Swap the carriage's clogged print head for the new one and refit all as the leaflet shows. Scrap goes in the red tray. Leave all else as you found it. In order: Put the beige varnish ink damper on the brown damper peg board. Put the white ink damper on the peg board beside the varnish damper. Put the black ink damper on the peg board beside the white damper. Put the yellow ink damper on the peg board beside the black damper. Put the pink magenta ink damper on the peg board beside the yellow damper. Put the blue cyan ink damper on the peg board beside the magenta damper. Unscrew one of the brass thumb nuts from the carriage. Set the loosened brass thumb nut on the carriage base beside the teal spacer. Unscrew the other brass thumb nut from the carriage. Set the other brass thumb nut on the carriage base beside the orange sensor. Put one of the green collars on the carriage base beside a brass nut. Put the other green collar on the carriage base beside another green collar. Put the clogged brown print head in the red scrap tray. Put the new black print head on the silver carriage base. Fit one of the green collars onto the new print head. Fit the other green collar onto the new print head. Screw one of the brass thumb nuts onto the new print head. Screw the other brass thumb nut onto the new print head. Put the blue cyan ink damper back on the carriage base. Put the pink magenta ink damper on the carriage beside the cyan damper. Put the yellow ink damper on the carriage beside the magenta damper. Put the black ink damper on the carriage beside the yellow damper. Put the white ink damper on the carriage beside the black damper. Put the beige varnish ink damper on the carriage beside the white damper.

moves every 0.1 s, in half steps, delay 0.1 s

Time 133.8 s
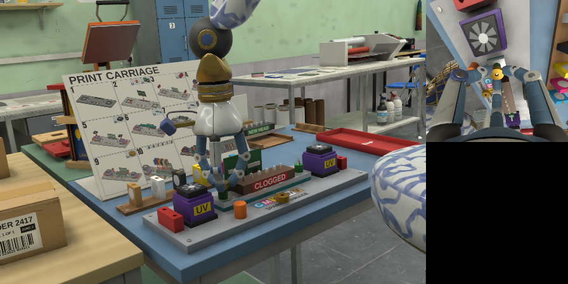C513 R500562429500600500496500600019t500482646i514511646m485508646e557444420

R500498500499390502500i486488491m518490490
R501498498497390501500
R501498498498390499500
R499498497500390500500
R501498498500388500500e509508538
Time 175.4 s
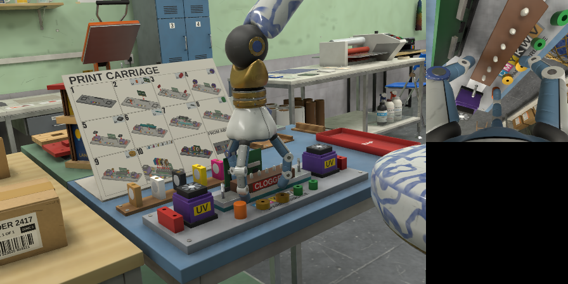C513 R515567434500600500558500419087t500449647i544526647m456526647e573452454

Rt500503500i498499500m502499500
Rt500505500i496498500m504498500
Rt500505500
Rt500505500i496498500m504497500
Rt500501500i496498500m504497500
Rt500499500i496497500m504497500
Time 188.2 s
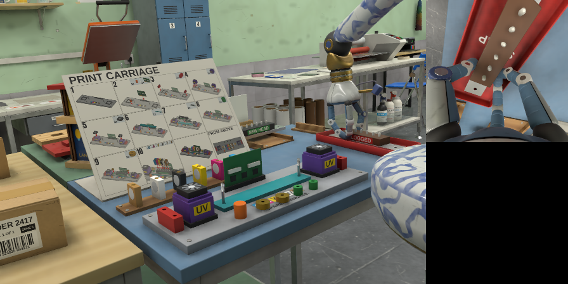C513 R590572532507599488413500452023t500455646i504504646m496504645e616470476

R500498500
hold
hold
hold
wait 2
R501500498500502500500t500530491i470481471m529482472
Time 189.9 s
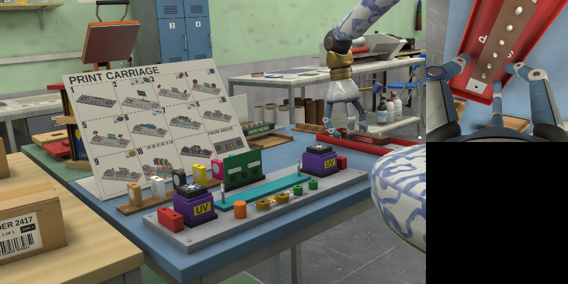C513 R590568532507599488413500452076t500435646i531518647m468519647e616467475

R490412503502486501500t500498500i514507500
R475406510504468500500t500502501
R456414515507450498500t500504500
R431442523507440498500t500504500
R416466530509434499500t500504500
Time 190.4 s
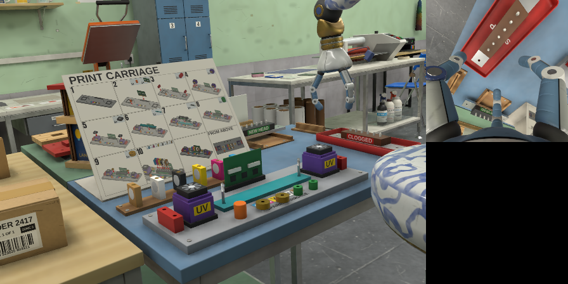C513 R581547536510599496434503425095t500436647i544525647m456526646e612460471

R406486535510430502500t500504500
R404496534509432504500t500505500
R404500534509432504500t500505500
R404502534511430506500t500504500
R404502534510430508500t500504500
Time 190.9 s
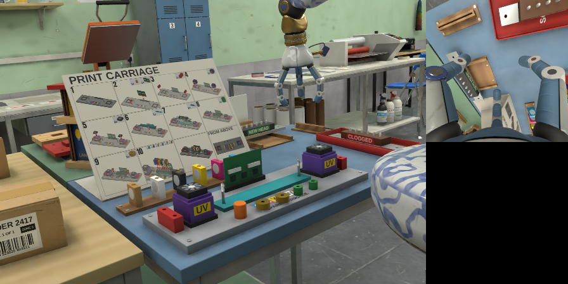C513 R555545545506599509492510401091t500442647i544525647m456526646e599468476

R405504537510432508500t500504500
R406512535508434507500t500505500
R410524534505438508500
R430544527503452508500
R454560519504468506500
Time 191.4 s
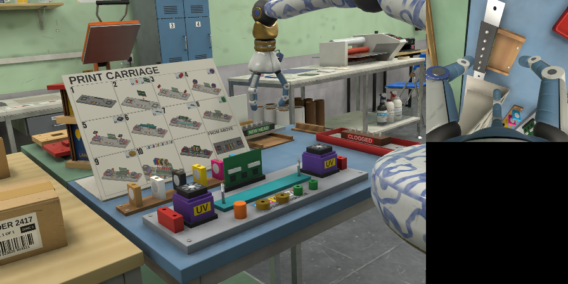C513 R531550554492599513546515413087t500448647i544525647m456526646e584485480

R477552510503484503500
R490534505501494503500
R497518501
R500510500502500501500
hold
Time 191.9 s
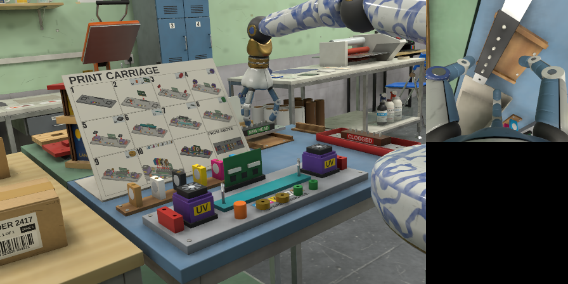C513 R528558555490599514553517417087t500448647i544525647m456526646e582491481

hold
hold
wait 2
R499514502
R497528503
R494536504
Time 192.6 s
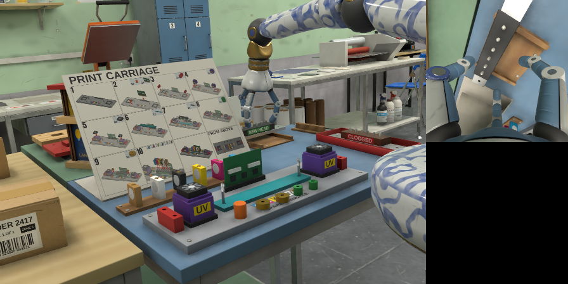C513 R527561555490598514553517417087t500448647i544525647m456526646e582493481

R496536505500498500500
R496532505
R497524503
R499514502
R499506502
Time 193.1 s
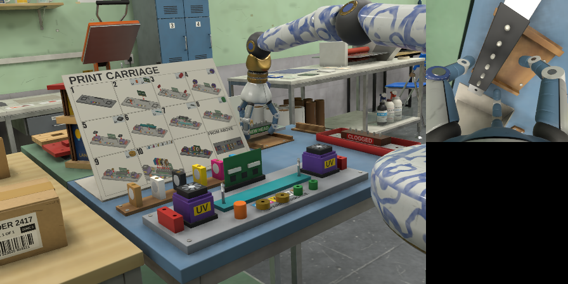C513 R527569556489599514554517417087t500448647i544525647m456526646e579498482

hold
hold
Rt500503500i498499500m503498500
Rt500505500i496498500m504497500
Rt500505500i496498500m504497500
Rt500505500i496498500m504497500
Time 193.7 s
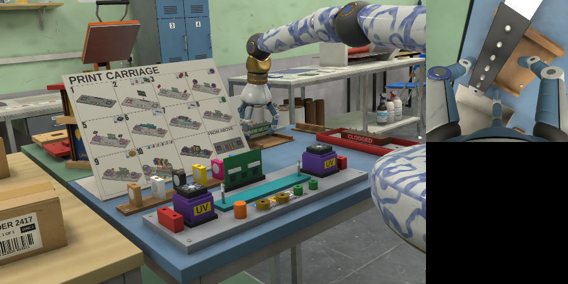C513 R526569557489598514554517417080t500452647i542524647m459523646e579499482

Rt500499500i496498500m504498500
Rt500499500i496498500m504498500
Ri496497500m504498500
Ri496497500m504498500
Ri495497500m504498500
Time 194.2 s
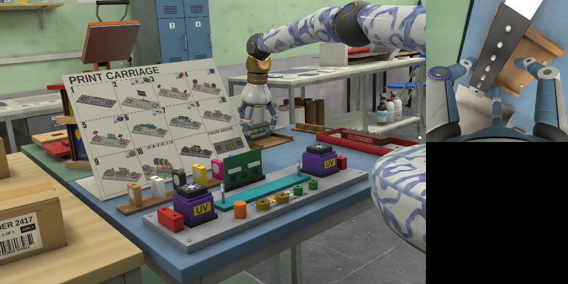C513 R526569557489598514554517417071t500452647i536520647m465520646e579499482

Ri495498500m504498500
Ri495498500m504498500
Ri495497500m504498500
Ri495497500m504498500
Ri495497500m504498500
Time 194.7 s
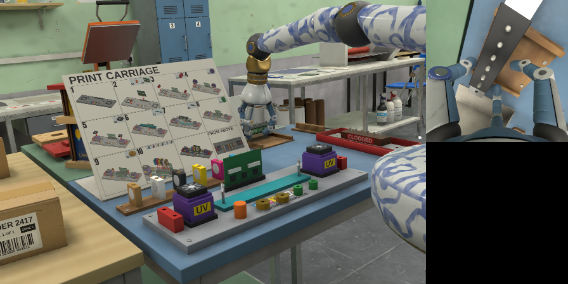C513 R526569557489598514554517417063t500452647i529517647m470518646e579499482

Ri495497500m504498500
Ri495497500m504498500
Ri495497500m504498500
Ri495497500m504498500
Ri495497500m504497500
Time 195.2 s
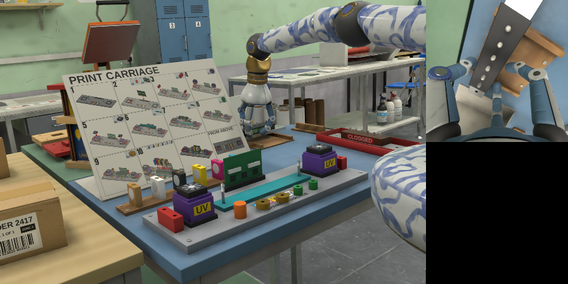C513 R526569557489598514554517417052t500452647i521512647m476514646e579499482

Ri495497500m504497500
Ri495497500m504497500
Ri495497500m504498500
Ri495497500m504498500
Ri495497500m504498500
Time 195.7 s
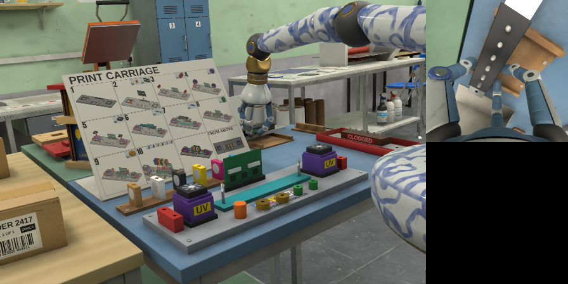C513 R526569557489598514554517417041t500452647i514508647m482510646e579499482

Ri495497500m504498500
Ri499499499m504498500
R500500500m504497500
Rm504497500
Rm504497500
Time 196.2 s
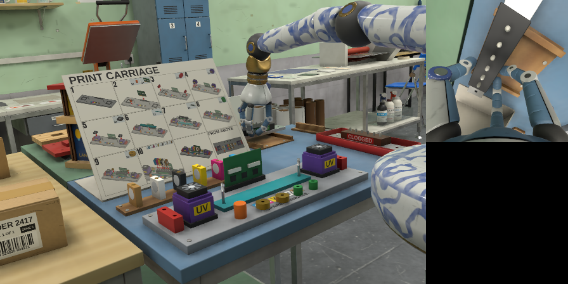C513 R526569557489598514554517417036t500452647i512507647m487508647e579499482

Rm505497500
Rm505497500
Rm506496499
Rm506496499
Rt500509499i491495495m510493493
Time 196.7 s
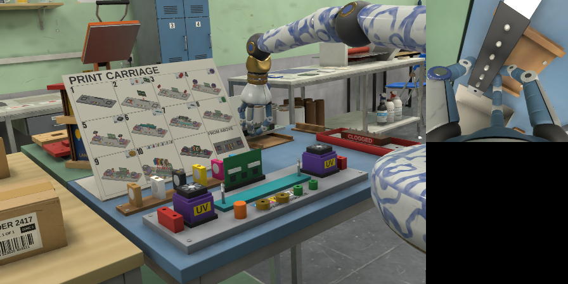C513 R526569557489598514554517417032t500451647i512507646m493505648e579499482

Rt500526494i474485481m526484477
Rt500540486i464479464m535478459
Rt500543483i464479460m536477455
Rt500543483i463478460m537476455
hold
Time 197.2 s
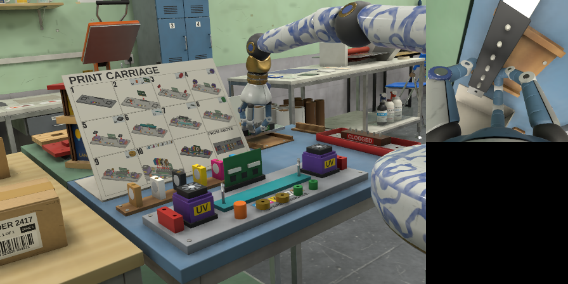C513 R526569557489598514554517417024t500455645i507505644m497506645e579499482

Rt500541484
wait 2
R500490500
R500478500
R500464500e506490500
R503452499m537474454
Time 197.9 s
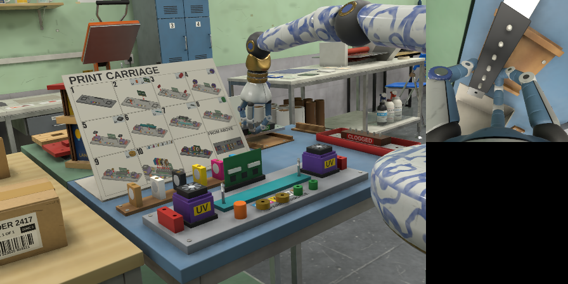C513 R526566557490599513554517417024t500456645i506506644m497506646e579497482

R508428497
R512408490
R530410471
R550428453501500498500
R569456436
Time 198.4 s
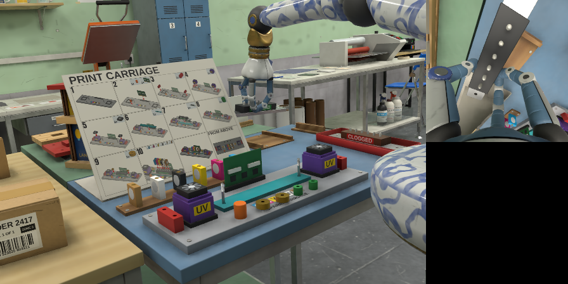C513 R531547552490598514554517417024t500456645i506506644m497506646e591479480

R573480425e607414472
R568494417499502497500e593426464
R554498407
R533498397
R513498392499500497500
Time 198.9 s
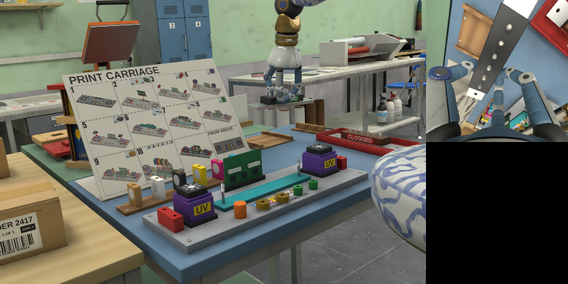C513 R548544531492599515553517417024t500456645i506506644m497506646e613458469

R492498390
R479498392497500497500
R469498394
R462498396
R460498397499500497500
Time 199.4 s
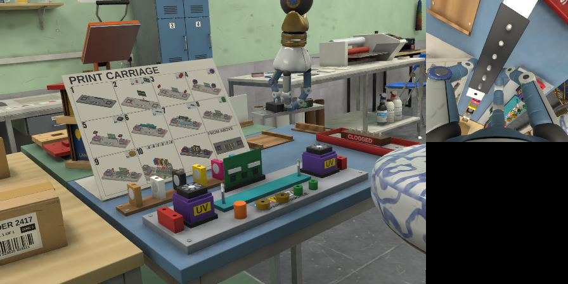C513 R545544505494599514553516417024t500456645i506506644m497506646e612447459

R461498395
R459498395499500497500
R458498396
R458498396499502497500
R460498397
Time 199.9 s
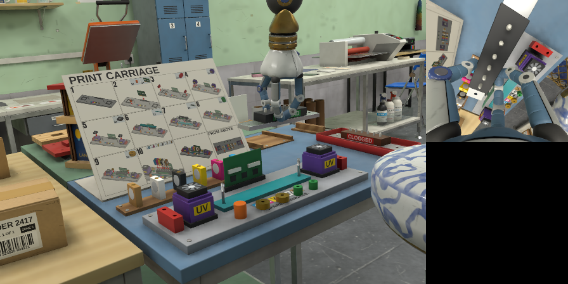C513 R534544478495599514553514417024t500456645i506506644m497506646e603439449

R462498398e464490478
R462498398499500497500e463494480
R461500400
R461506400
R467524413
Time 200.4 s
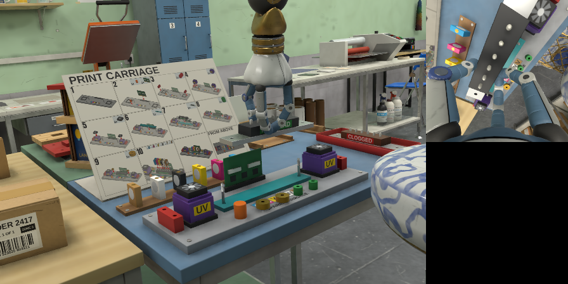C513 R524545451498599514552513416024t500456645i506506644m497506646e592437442

R476542433
R486542463
R496530488
R501518498
R502508501
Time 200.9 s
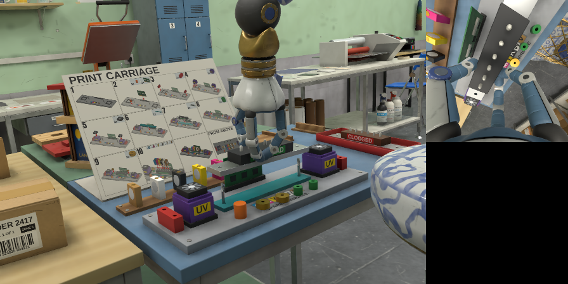C513 R518554436498599514553513416024t500456645i506506644m497506646e581440442

hold
R500498500
hold
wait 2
R502498501501500498500
R501500503500502494500
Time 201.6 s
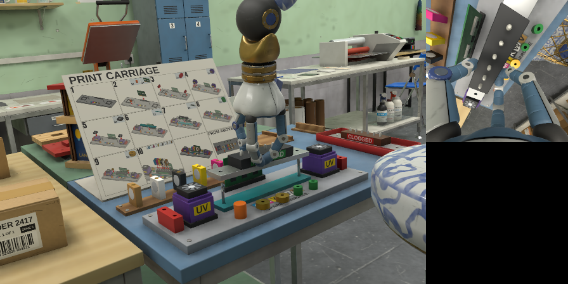C513 R518555436497599514553513416024t500456645i506506644m497506646e580440442

R501502503497502490500
R500506500
R500508500
R500508500
R502510501
